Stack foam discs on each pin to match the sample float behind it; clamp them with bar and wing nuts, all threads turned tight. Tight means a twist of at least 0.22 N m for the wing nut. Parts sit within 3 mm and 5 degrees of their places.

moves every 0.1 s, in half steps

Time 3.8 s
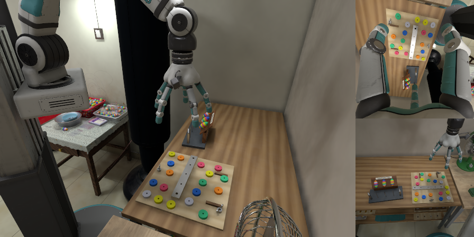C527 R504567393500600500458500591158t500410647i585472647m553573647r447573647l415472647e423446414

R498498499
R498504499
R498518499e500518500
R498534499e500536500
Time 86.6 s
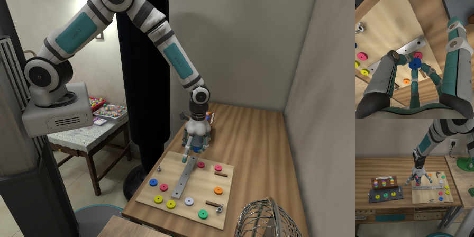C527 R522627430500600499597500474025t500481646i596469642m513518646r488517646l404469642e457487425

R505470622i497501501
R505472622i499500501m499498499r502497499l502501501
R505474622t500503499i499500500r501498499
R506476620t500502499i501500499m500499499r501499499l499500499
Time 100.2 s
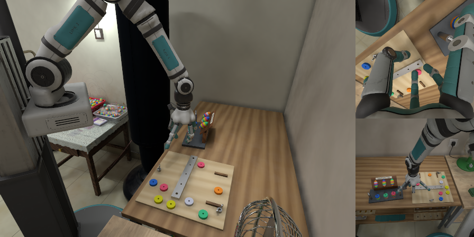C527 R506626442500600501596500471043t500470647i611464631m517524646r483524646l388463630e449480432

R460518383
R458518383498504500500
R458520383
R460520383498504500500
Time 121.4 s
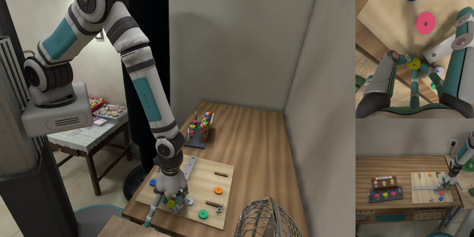C527 R496646372500600500593500464025t500481645i606466634m512517646r487518646l393465634e454493392

R501452510t500506497i494502505r504495497l506502505
R507444539500498500500t500505498i494502504m497495498r503496498l506502504
R514448573t500504498i494502504m497496498l506502504
R518458601500498500500t500503498i493502504m498497498r502497498l506502504
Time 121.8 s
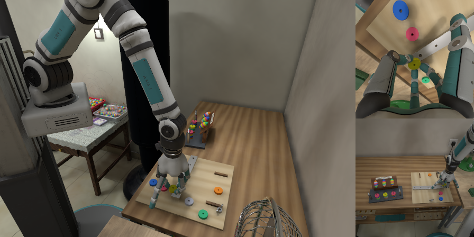C527 R498635383500600500594500465024t500481645i599468640m512516646r487517646l401468640e450485399

R522466616500496500500t500503499i493502504m498498499r502498499l506502504
R524472620t500502499m499498499r502499499
R526472621502496500500t500503499i496501502l502501501
R524472620502496500500
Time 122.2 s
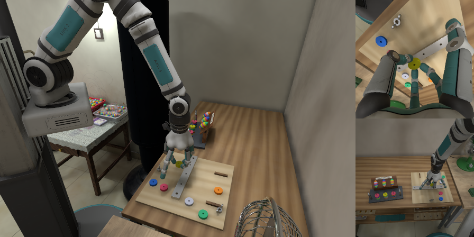C527 R504629409500600500595500468025t500480646i593470643m512516646r487518645l406469643e450480414

R524472620i499500500m498498499
R524472620502496500500i501500499r501498499
R526472621i502499499
R526476621502496498500t500502499i503499499l499500499
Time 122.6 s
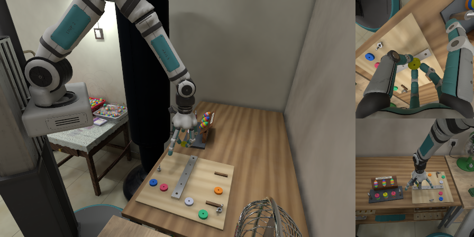C527 R509623436500600500595500470025t500481646i594469643m512516646r487518646l405469643e449479428

R526480621i503499499r501499500
R524484620502496500500i503499499l498499498
R524488620m499498499l498499499
R524492616500496500500i502500499l497499499
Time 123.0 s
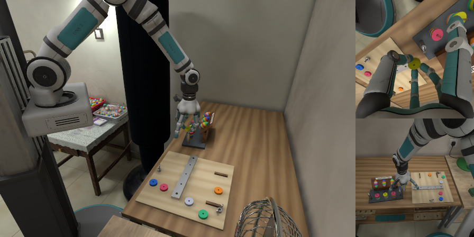C527 R515621462500600500596500473025t500480646i597468641m512516646r487518646l403469641e449482440

R523496610i502500498l498499499
R519500585502498500500t500501499i503499498m499499499l498499499
R512500558l498499498
R504498527502498498500
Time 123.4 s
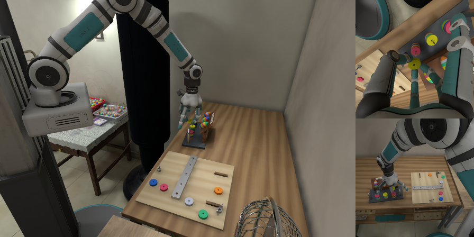C527 R518621479500600499597500474026t500480645i601467639m512517646r487518646l401468640e451487449

R499498506t500503499m498498499r502498499
Rt500504498i499500501m497497498r503497498l502501501
Rt500505498i497501502m497496498l505502503
Rl506502503
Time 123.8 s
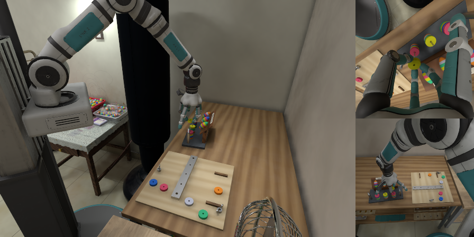C527 R518621480500600500597500475025t500481645i599468640m511516645r487518646l403468641e451487450

Rt500504499i498501501l505502503
R501498496i498501501l504501503
R501498494t500503499i498501501m498497499l503501502
Ri498501501r502498499l501500501
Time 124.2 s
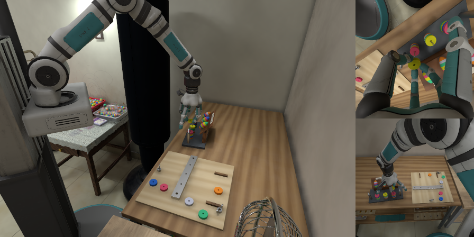C527 R519621479500600500597500475025t500481646i596469642m511516646r487518646l408470644e451487450

Rt500502499m499498499r501499499l498500499
Rt500501500i501499499m499499500r501500500l495499497
Ri504498497l493498496
R498508500t500500499i507498496m500499500l492497495
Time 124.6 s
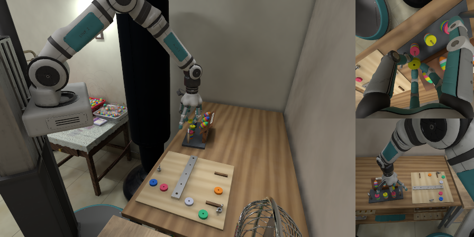C527 R519621479500600500597500475026t500480646i598468641m512517646r487518646l402469641e451487450

R498524502t500500499i507498495r500501500l492497495
R498536502i507498495m500500499l493498495
R498538500i505498496r500499500l495498496
R500540498t500502500i502499498m498499499r501498499l498499498
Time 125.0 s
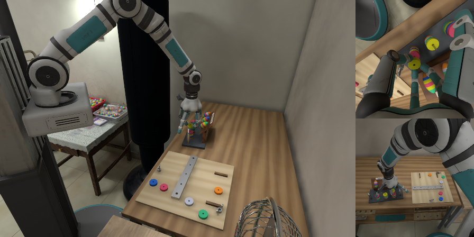C527 R519629480500600500597500475027t500480646i605466635m512517646r486519646l395466635e454491451

R498544498i499500501m498498499l501500501
R498536498t500501500i499500501m499499500r501499500l501500501
R498518498t500500499m501500500r500501500
R498504498t500499499m501501500
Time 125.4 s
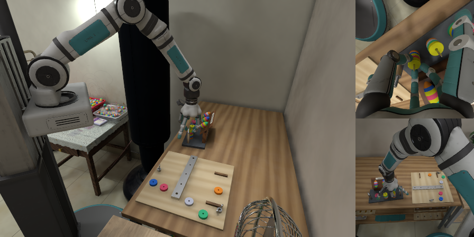C527 R519635480500600500597500475027t500479646i605466636m512517646r486519646l395466636e457495452

R498500498t500499500r499501500
Rt500498500m501501500r499502500
Rt500498500m501502500r499502500
Rt500496500i501500499m502503500r498502500l499500499
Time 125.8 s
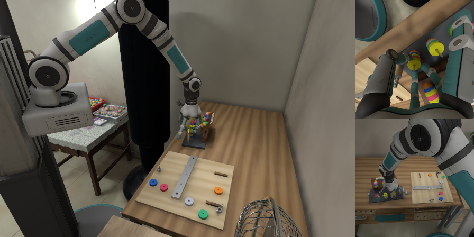C527 R519635480500600500597500475031t500477646i605466636m513519646r485521646l395466636e457496452

Rt500496500i504499496m502503500l496499496
R498482498i506498495m502503500l494498495
R498458498t500498501i506498495l494498495
R497436494t500496501i505499496m503503501r498503501l495499496
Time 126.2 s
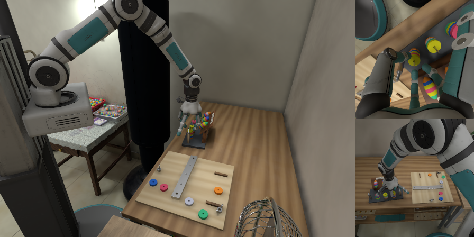C527 R518630480500600500597500475038t500473646i610464631m515522646r484522646l390464631e455493452

R494426485500496500500r498503500
R486440458500486500500r499502500
R476468426500476502500
R467492403500468502500m500501500l499499499
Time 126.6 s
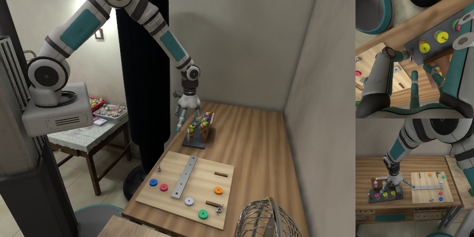C527 R515620468500600500599500487043t500470647i612464630m518524647r483524647l388464630e449483445

R463504390500464500500
R459512385500462500500
R459520387500462500500
R461524388498462500500
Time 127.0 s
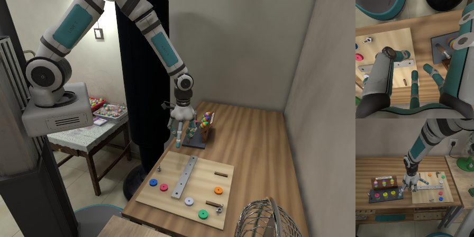C527 R507622447500600501599500512044t500470647i612464630m517524647r483524647l387463629e447478434

R461528388498462500500
R461528388498462500500
R461528390498462500500
R461526390498462500500
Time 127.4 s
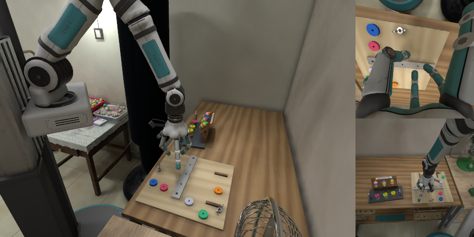C527 R498629420500600501590499543044t500470647i612464630m517524647r483524647l387463629e448478423

R461528390500462500500
R460528392500464500500
R462526396498466500500
R471520417498472500500
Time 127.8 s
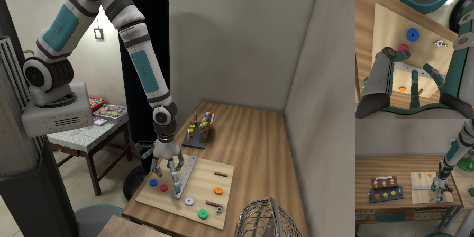C527 R490635397501600501576499565044t500470647i612464630m517524647r483524647l387463629e448480409

R478514440498480502500
R488508468498488500500
R495502489
R498498498
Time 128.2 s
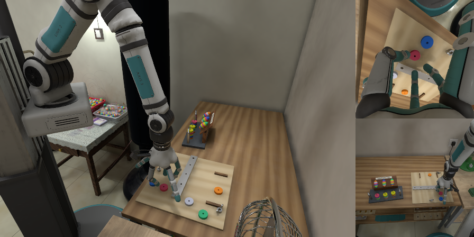C527 R488637391500600501571499571044t500470647i612464630m517524647r483524647l387463629e448481404

hold
hold
hold
R498498502
R497498504
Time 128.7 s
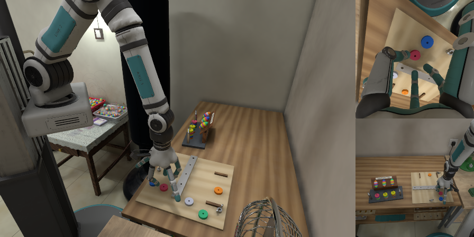C527 R488637391500600501571499571044t500470647i612464630m517524647r483524647l387463629e448481404

hold
hold
R498518500
R498538500t500502500m499498500r501499500
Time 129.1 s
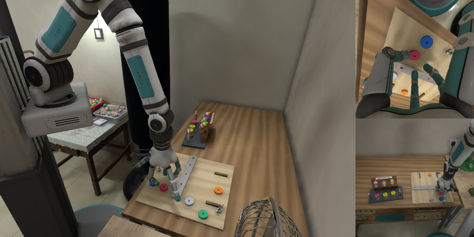C527 R488638392501600501571499571044t500470647i612464630m517524647r483524647l387463629e449482404

R498544500t500505500m497495500r503496500
R500536500t500505500
R498522500t500505500m497495500r503496500
R498510500t500501500m499499500r500499500
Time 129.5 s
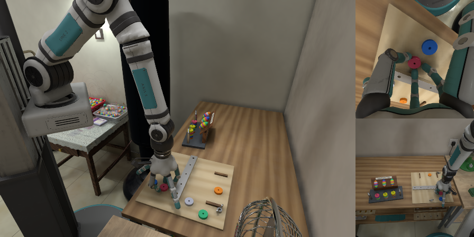C527 R488647392500600501571499571034t500475647i612464630m515520647r485520647l387463629e454488402

Rt500504498i499500501m497497498r502497498l502501502
Rt500502500i501499499m499499500r501499500l501500500
Rt500501500m499498500r501499500
Rt500504498i498501502m497496498r502497499l502501502
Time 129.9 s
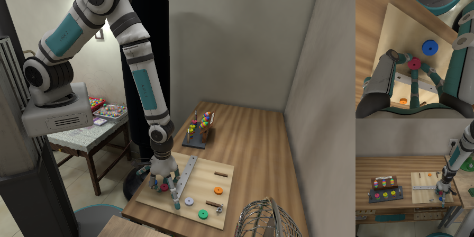C527 R488647392500600501571499571030t500477646i613463629m513518647r486519646l389464630e455489402

R498494502t500508496i494502505m495493496r504494497l504501503
R500474502r504494497l506502505
R501454508500502500500t500508497i494502505r505494497l506502505
R511442536500510500500i494502505l506502505
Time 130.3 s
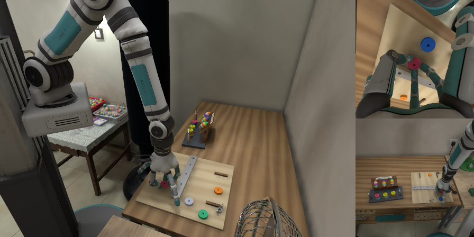C527 R488642392501600501571499570026t500480645i607465634m512517646r487517646l394465634e452485403

R521444569500520502500i494502505l506502504
R531452595500528502500t500506497i494502504l506502504
R536462608500532500500t500505497i494502504m497496498r503496498l506502504
R537466612500532500500i493502504r503497498l506502504
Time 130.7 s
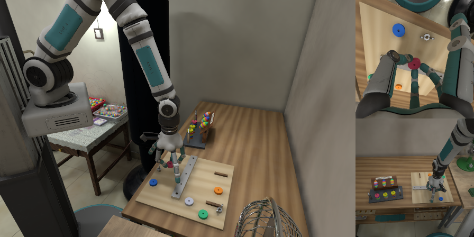C527 R495632411500600500583500555025t500480645i600468640m511516645r487517646l400467639e448479416

R537466614502534500500t500504498i493502504m498497499l506502504
R537466614502534500500i494502503l506502504
R537468614502534498500i495502503l506502503
R538474616502534498500i496501502m498496498l505502503
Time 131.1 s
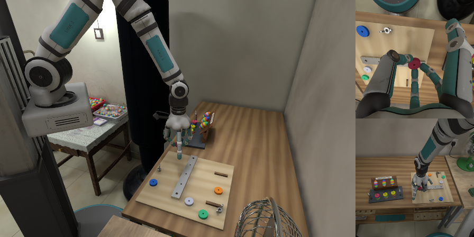C527 R503625436500600500595500532025t500480645i593470644m512516646r488517645l407470644e447477430

R538478616502534500500
R538482616502534500500
R539486614502534500500
R539490614502534500500
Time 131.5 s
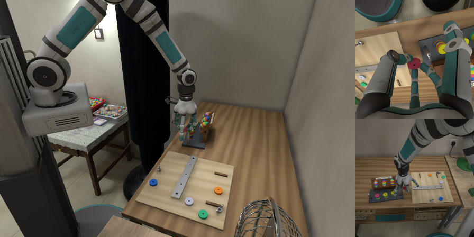C527 R512621462500600500600500507024t500480645i590471645m512516646r488517645l411471645e448481441

R538494616502534498500
R537498612500534498500
R534500604500532500500
R527500580502524500500
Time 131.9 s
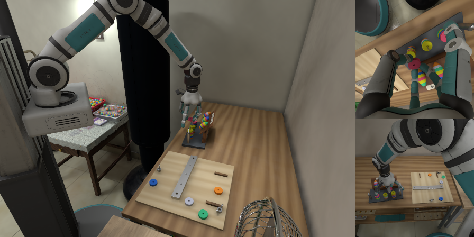C527 R520621486500600499598500482024t500480645i590471645m512516646r488517645l411471645e452490453

R519498553502516498500
R509498525502508498500
Rm498498499r502497499
hold
